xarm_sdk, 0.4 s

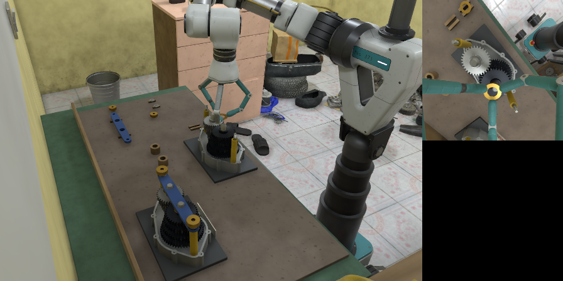R 420 -191 996, 0 -1 -100, -28 96 -1, 25, tips 0 -17 166, 17 10 167, -17 10 167. Base. Camera 912 560 1563, -42 -70 -57, -86 51 1
arm.set_servo_cartesian([420.3, -191.2, 996.3, -179.5, -0.4, -164.0])
arm.set_gripper_position(120)
arm.move_thumb(0.0, -17.0, 166.1)
arm.move_index(16.9, 10.0, 167.1)
arm.move_middle(-17.0, 9.6, 167.1)
base.move(0.0, 0.0, 0.0)

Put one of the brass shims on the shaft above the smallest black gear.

arm.set_servo_cartesian([420.8, -183.3, 985.4, -180.0, -0.1, -163.8])
arm.set_gripper_position(48)
arm.move_thumb(0.0, -2.0, 157.1)
arm.move_index(-2.1, -2.0, 155.0)
arm.move_middle(3.0, -1.4, 155.1)
base.move(0.0, -0.2, 0.0)
